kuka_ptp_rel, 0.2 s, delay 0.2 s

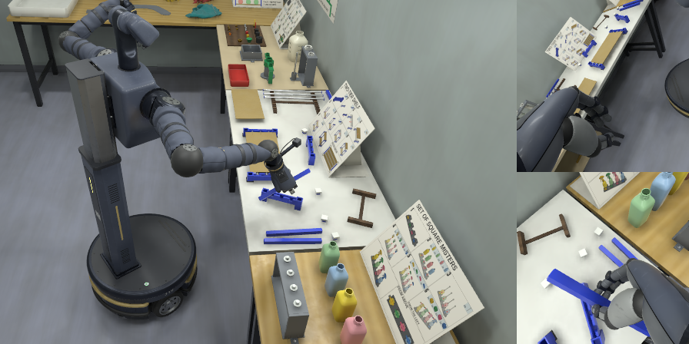R joints 70 115 -84 115 -102 51 -61, 376 -563 180, 56 41 -72, -4 -85 -52, 10, tips 15 33 124, 23 58 126, 7 58 125, -10 42 56, -22 42 51. L joints 113 102 -84 102 -56 98 126, 330 470 338, 1 0 -100, -42 91 0, 15, tips 15 -32 125, 24 -62 125, 6 -62 125, -10 -40 66, -21 -40 59. Torso joints 652. Base. Camera -547 -1384 1222, 53 57 -63, 77 -63 8

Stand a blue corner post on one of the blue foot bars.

R: PTP_REL {A1 2.58, A2 1.06, A3 -3.97, A4 1.08, A5 0.65, A6 -8.67, A7 -2.49}
R: GRIP(0.0)
L: PTP_REL {A1 -0.06, A2 0.07, A3 -0.12, A4 0.07, A5 -0.03, A6 -0.14, A7 -0.10}
L: GRIP(14.8)
SET_torso({t1 1.0})
